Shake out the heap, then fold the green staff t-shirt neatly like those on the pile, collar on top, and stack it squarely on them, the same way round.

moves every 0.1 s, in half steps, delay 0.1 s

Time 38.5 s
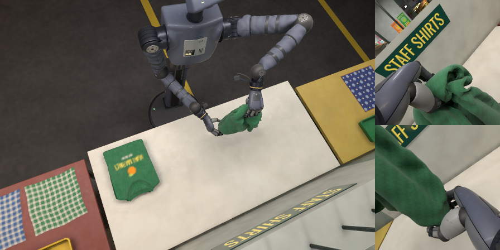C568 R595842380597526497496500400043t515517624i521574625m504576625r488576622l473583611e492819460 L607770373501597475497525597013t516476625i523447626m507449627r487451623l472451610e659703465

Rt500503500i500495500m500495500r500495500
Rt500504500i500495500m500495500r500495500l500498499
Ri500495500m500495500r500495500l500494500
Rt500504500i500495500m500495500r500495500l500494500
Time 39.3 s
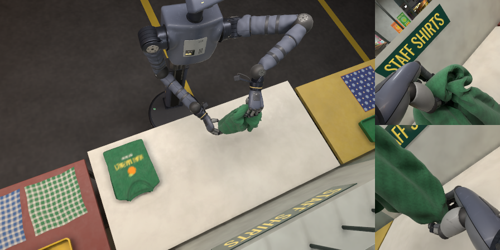C568 R595842380597526497496500400022t515525624i521562625m504563625r488563622l472574609e492819460 L607770373501597475497525597013t516476625i523447626m507449627r487451623l472451610e659703465

Rt500504500i500495500m500495500r500495500l500494500
Rt500504500i500495500m500495500r500495500l500495500
Rt500504500i500495500m500495500r500495500l500495500
Rt500504500i500494500m500495500r500495500l500495500
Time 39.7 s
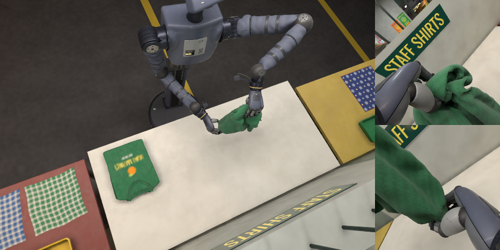C568 R595842380597526497496500400013t516529624i521556626m504558625r488558622l472568609e492819460 L607770373501597475497525597013t516476625i523447626m507449627r487451623l472451610e659703465

Rt499505500i500494500m500495500r500495500l500495500
Rt499505500i500494499m500495500r500495500l500495500
Rt500505500i500494499m500495500r500495500l500495500
Rt500505500i500495499m500495500r500495500l501495500
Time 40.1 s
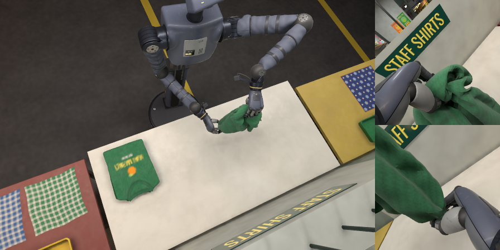C568 R595842380597526497496500400001t515535624i521550625m504552626r488552622l472562609e492819460 L607770373501597475497525597013t516476625i523447626m507449627r487451623l472451610e659703465

Rt500505500m500494500r500495500l501495500
Rt500507500l500495500
Rt501508498i500496499m500497498l500492500
Rt502523492i499488495m500493496l500492500
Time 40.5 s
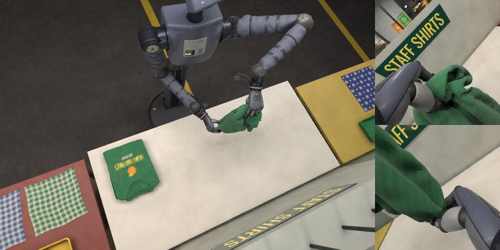C568 R595842380597526497496500400000t515535626i521549625m504550627r488547622l472555609e492819460 L607770373501597475497525597013t516476625i523447626m507449627r487451623l472451610e659703465

Rt504536483i498482491m501489493
Rt505540480i496479489m501487493
hold
hold
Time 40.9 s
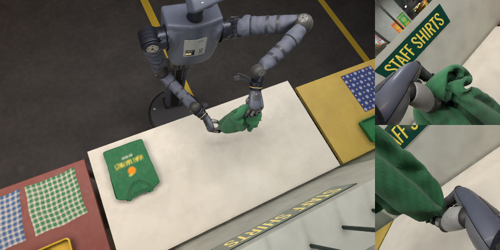C568 R595842380597526497496500400000t516536625i522550625m506550627r488547622l472549609e492819460 L607770373501597475497525597013t516476625i523447626m507449627r487451623l472451610e659703465

hold
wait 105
R485484466495494509500e483504464 L508504499
R472468429493490519500e472506431 L516508498
R466460418491490525500e471504421 L518510496
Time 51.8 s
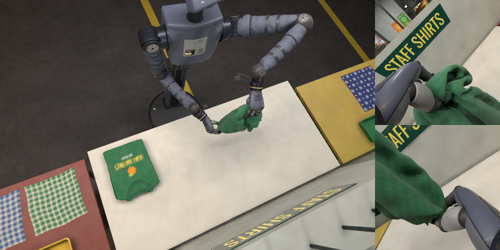C568 R591838371594535500501497400000t516536625i522549625m506550627r488547622l472549609e489819452 L610771373501597474497526597013t516476625i523447626m507449627r487451623l472451610e660704466

R465458422491490525500 L518510496
R466454432491490525500 L520508497
R468450444493492525500 L518508501
R468446456493492525500 L518508501
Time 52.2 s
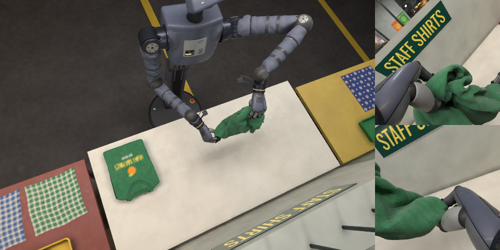C568 R583828356585552504509493401000t516536625i522549625m506550627r488547622l472549609e483819436 L614773372501597475497525597013t516476625i523447626m507449627r487451623l472451610e661706468

R469444466495494523500 L520508499
R468442472497496523500e477482437 L520508497498500500500
R468438474501500522500e467474422 L518510497
R468432476501500522500e463464410 L516510498
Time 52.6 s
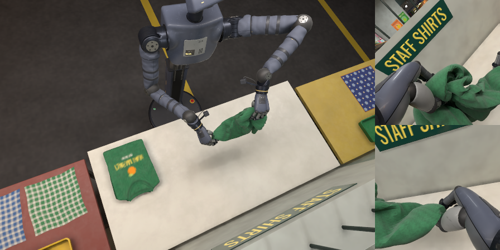C568 R576815350575566505512493401000t516536625i522549625m506550627r488547622l472549609e477815421 L618775371501597474497526596013t516476625i523447626m507449627r487451623l472451610e662709469

R471428478501500520500e467454410 L518508499
R471424480501500520500e485454419 L520508499
R473420482501500522500 L520510499
R476416485501500522500 L518510499
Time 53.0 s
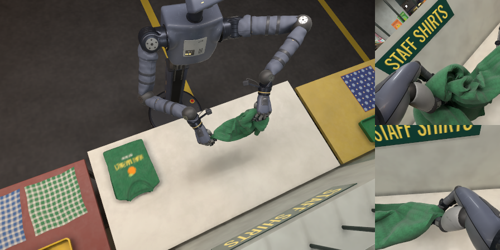C568 R569801346565576505512496401000t516536625i522549625m506550627r488547622l472549609e473805404 L622777371501597474497526597013t516476625i523447626m507449627r487451623l472451610e663711471

R476414487503500522500 L520508499
R476410489503500522500 L520508497
R479412491501500520500e513428432 L516508498
R487446494500500512500e502446453 L510506501
